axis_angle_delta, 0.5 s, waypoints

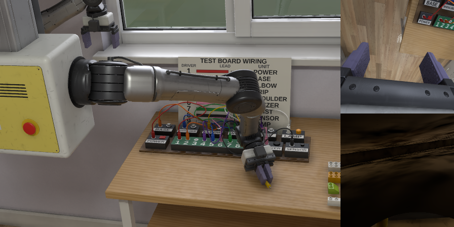R 317 -588 22, -77 -43 -47, 49 -87 0, 10. L 506 -7 399, 0 0 -100, 0 -100 0, 94. Base. Camera -1072 -758 974, 85 28 -45, 27 -96 -9

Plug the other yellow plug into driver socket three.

right position: 0.6 3.1 5.6; rotation: 0.45 -0.88 -0.13 12.8; gripper: 0.0
left position: 0.0 0.0 0.0
base: 0.0 0.0 0.0
